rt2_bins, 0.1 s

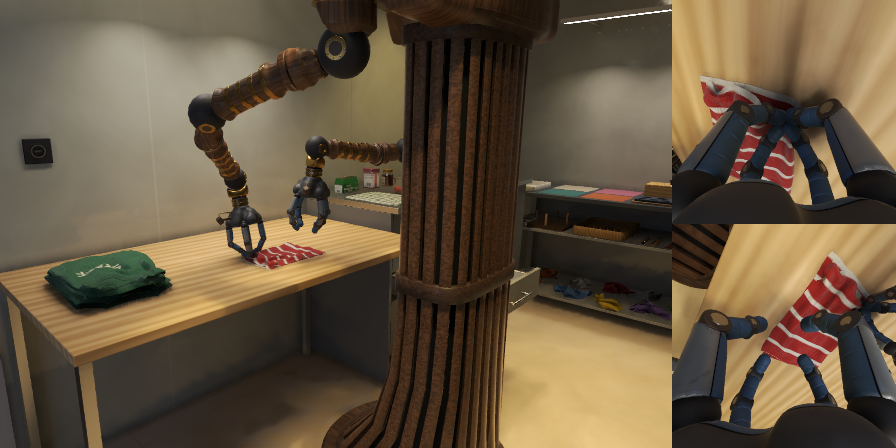R 500 -7 933, 9 9 -99, 99 -16 7, 70, tips 0 -45 179, 45 0 178, 0 45 178, -44 0 179. L 666 131 821, -24 -2 -97, 57 80 -16, 6, tips 0 14 173, 11 1 171, -2 -11 171, -10 0 171. Base. Camera -743 1118 1319, 68 -70 -22, -71 -70 0

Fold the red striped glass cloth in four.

0 130 134 125 126 130 118 161 128 127 128 130 128 128 128 129 128 127 128 128 128 128 129 127 136 129 255 128 128 128 128 128 128 128 128 128 128 128 128 128 128 128
